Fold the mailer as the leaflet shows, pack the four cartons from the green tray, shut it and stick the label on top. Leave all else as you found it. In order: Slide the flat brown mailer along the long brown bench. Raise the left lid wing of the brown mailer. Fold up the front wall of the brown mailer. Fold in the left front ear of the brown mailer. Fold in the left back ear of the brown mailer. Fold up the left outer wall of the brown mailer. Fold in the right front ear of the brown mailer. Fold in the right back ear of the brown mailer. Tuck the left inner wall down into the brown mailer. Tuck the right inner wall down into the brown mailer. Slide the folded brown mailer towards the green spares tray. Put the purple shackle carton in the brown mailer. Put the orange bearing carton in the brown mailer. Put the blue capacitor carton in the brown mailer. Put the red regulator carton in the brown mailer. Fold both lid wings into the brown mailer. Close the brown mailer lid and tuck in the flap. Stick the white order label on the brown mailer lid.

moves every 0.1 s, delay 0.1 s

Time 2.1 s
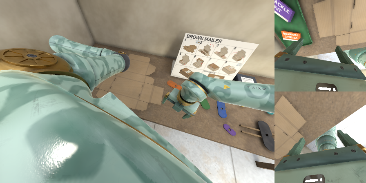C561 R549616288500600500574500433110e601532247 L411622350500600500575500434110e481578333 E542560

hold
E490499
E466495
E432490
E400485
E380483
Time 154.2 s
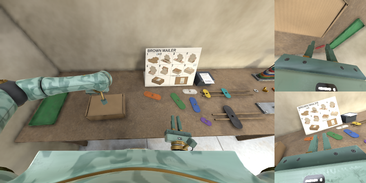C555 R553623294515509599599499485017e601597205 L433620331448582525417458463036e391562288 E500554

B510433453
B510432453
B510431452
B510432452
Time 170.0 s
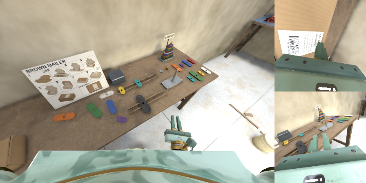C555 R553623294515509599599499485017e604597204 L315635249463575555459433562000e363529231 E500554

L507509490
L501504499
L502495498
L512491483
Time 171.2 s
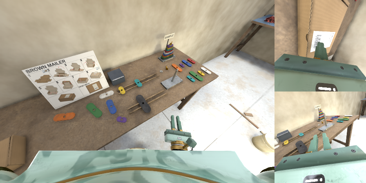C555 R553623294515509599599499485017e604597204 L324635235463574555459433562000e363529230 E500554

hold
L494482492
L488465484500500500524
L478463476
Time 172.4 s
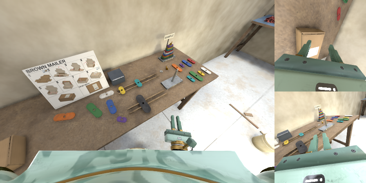C555 R553623294515509599599499485017e604597205 L298613212464575556459433562060e363536226 E500554

hold
hold
hold
hold
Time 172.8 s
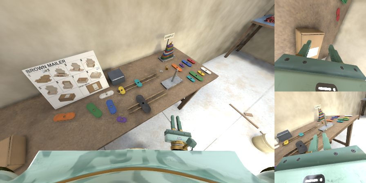C555 R553623294515509599599499485017e604597204 L297613212463574556459433562060e362537226 E500554

hold
hold
hold
hold
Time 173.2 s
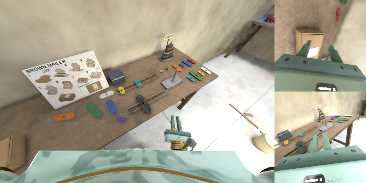C555 R553623294515509599599499485017e604597204 L297613212463574556459433562060e362537226 E500554

hold
hold
hold
hold
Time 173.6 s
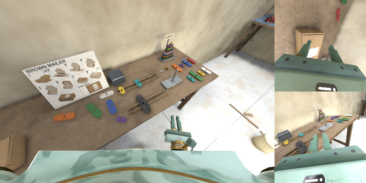C555 R553623294515509599599499485017e604597204 L297613212463574556459433562060e362537226 E500554

done
